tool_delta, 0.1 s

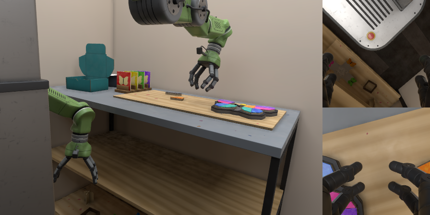R 169 107 920, -31 93 -22, -64 -3 77, 40, tips 18 -28 146, 18 27 146, -18 27 146, -18 -27 146. L -307 473 773, -8 99 -12, -98 -10 -17, 126, tips 18 74 147, 18 -74 147, -18 -74 147, -18 74 147. Base. Camera 1058, 1 22 98, 100 -5 0

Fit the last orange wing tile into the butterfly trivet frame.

R504541503486499536502t500499501i500502501m500502501r500498500 L500500500t500500500i500500500m500500500r500500500 B500500500
